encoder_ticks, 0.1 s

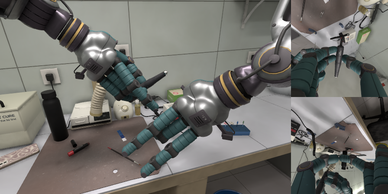R joints -2 57 1 128 161 43 53, 667 77 909, 58 51 -64, -73 67 -13, 0, tips 0 -17 208, 37 148 220, 0 11 210, -37 148 220. L joints 52 66 62 92 142 -45 -10, 768 105 1030, 16 -72 -67, 90 -18 40, 20, tips 0 23 231, 37 -21 234, 0 -25 234, -37 -124 232. Torso joints 187. Camera 245 223 1198, 90 -23 -38, -26 -96 -4
2023,2692,2059,3502,3882,2540,2652,0,0,-17,208,37,148,220,0,11,210,-37,148,220,2639,2802,2758,3099,3663,1533,1932,20,0,23,231,37,-21,234,0,-25,234,-37,-124,232,187

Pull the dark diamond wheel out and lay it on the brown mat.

2009,2766,2057,3435,3914,2539,2813,0,0,-15,206,37,153,216,0,7,208,-37,153,216,2640,2803,2760,3098,3664,1531,1931,5,0,-2,220,37,-4,228,0,2,222,-37,-125,232,187
